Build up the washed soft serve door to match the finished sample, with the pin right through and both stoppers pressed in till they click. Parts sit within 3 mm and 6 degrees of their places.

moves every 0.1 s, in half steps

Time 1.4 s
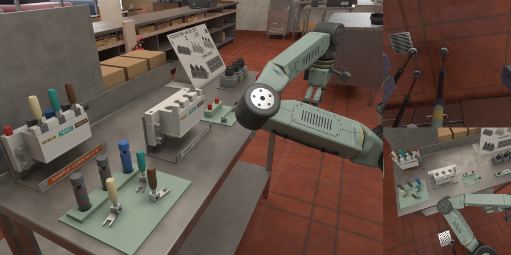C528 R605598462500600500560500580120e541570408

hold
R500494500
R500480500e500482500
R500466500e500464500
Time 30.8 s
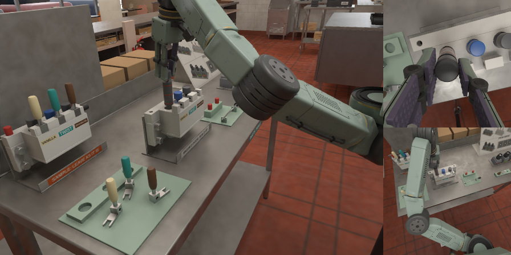C528 R483554442485598514569501572026e534543370

R501508497
R501518497
R501528497
R500536500
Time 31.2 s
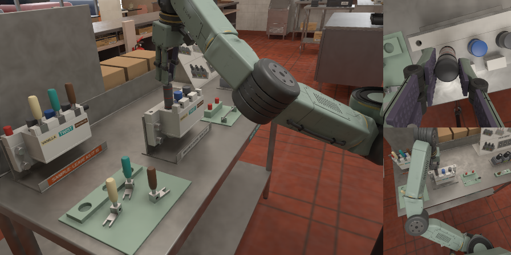C528 R483558442485598514569501572026e534545368

R500552500
R499562498
R499562498
R500554500
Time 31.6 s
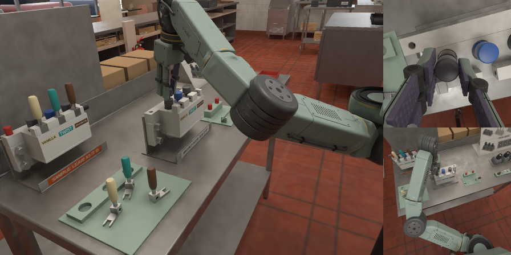C528 R483570442485598514569501572026e532552363

R500538500
R500524500
R500510500
hold
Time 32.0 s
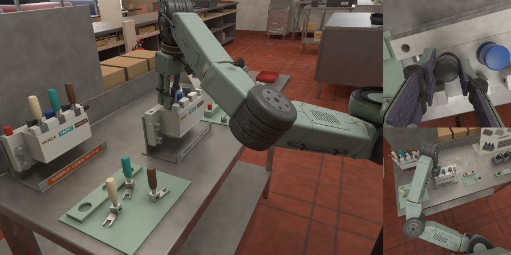C528 R483575442485598514569501572026e532555362

hold
R500502500500500500516
hold
hold
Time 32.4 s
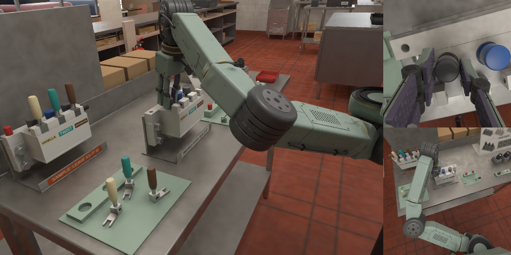C528 R483576442485598514569501572033e532555361

hold
hold
hold
R502494499
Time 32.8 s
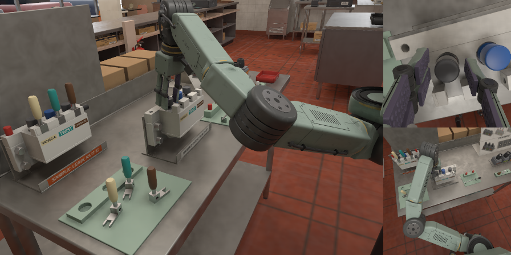C528 R483576442485598514569501572043e532555362

R503484496
R503468492
R503454488499496498504
R497454475496488497500
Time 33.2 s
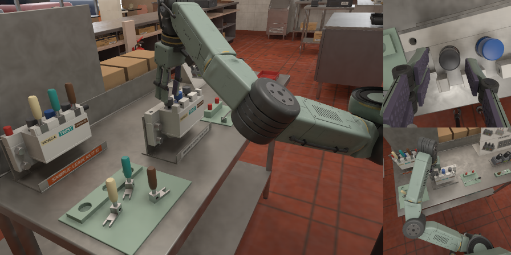C528 R484568439485598513568500573046e533552362

R486470460496478495500
R474488444495470494497
R467502434494466492500
R461514428495466494500
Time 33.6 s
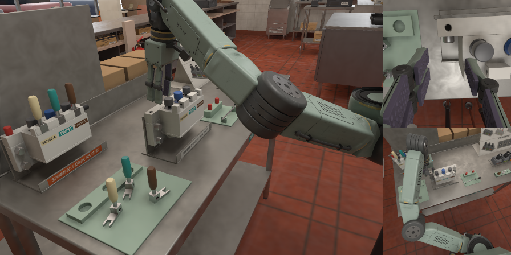C528 R478566427488599507550500586044e535548361

R454528422497468493500
R451540419497472493500
R452546421497474493500
R454546420497472493500
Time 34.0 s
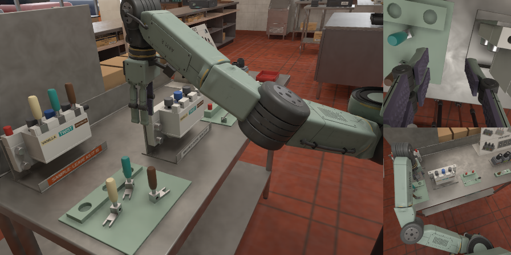C528 R468574411493600502531500595044e535552357

R453546418497466493500
R456544426498468492500
R462538438499472494500
R470528450497476495500
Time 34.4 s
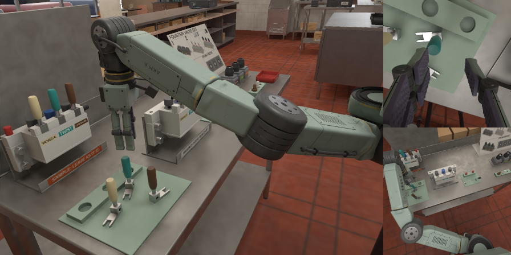C528 R459583396498600500509500600044e534556355

R480518467498482496500
R490510483
hold
hold
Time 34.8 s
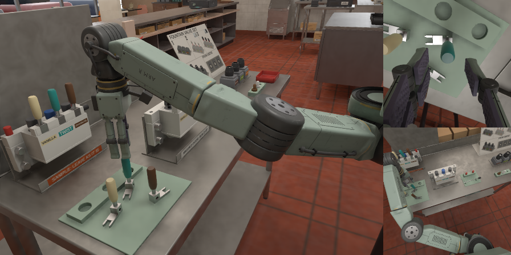C528 R457585392500600500504500600044e533557356

hold
R498510501
R498524501500498500500
R498544501
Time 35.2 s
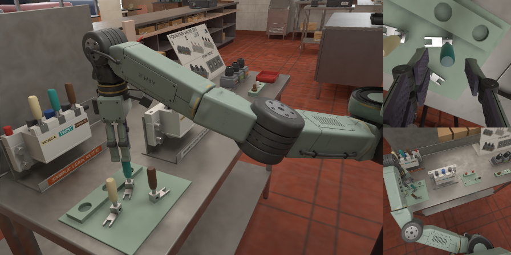C528 R457588393499600500503500600044e533558355

R501556502e506514480
R501558502e508512479
R500548500500500500464
R500534500
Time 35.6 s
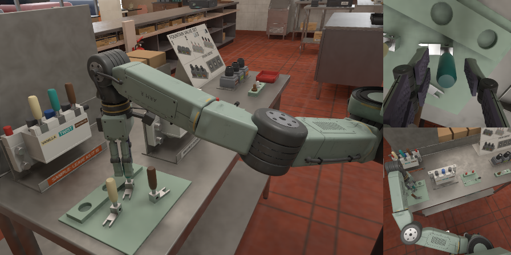C528 R457599393500600500503500600040e534561352

R500520500
hold
hold
hold
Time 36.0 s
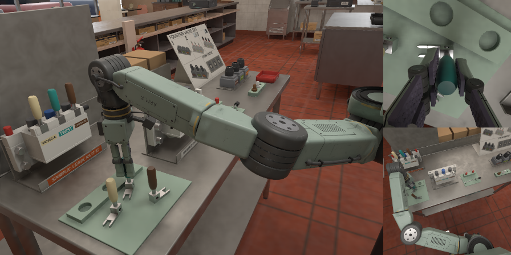C528 R457601393500600500503500600020e534563351

hold
hold
R500498500
R500492500
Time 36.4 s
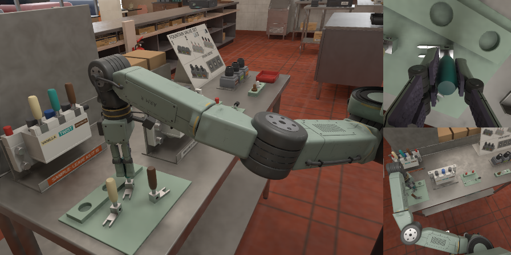C528 R457601393500600500503500600019e534563351

R500482500
R500468500
R500462500
R501464502
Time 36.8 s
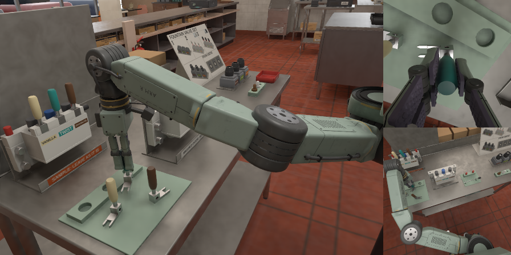C528 R457595393500600500503500600019e534560352

R501476502
R500488500
hold
hold
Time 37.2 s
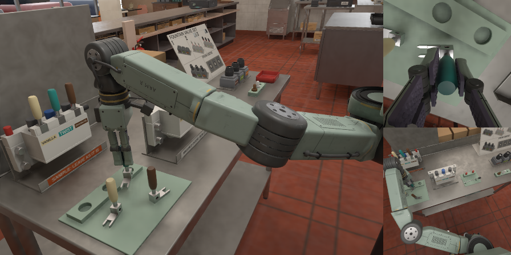C528 R457592393500600500503500600019e534558353

R506498504500488500500
R511494508500474500500
R518492514500458500500
R524490518500446500500
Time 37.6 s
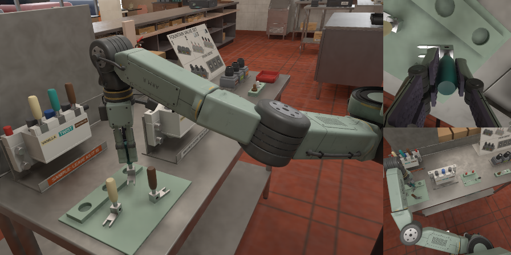C528 R460591395499600500481500598019e535557353

R533490522500434500500
R535488523500428500500
R535488523502426499500
R536486525502424499500
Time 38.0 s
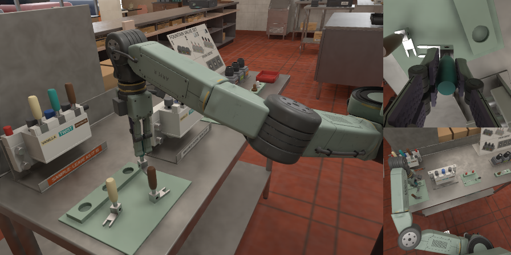C528 R467589400499600499434500575019e538554350

R539486526502424499500
R539486526500426500500
R538486524500426500500
R541484525502424499500
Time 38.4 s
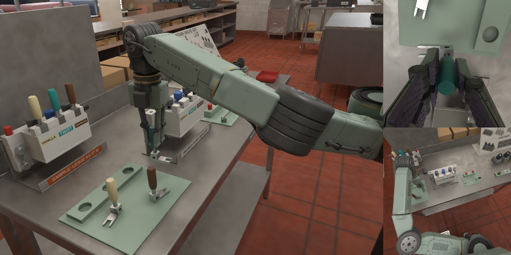C528 R475586405499600499404500530019e541549348

R542484524502424499500
R543484526502426499500e511488495
R545484525500426500500e506496495
R545484525501424497500e502504495
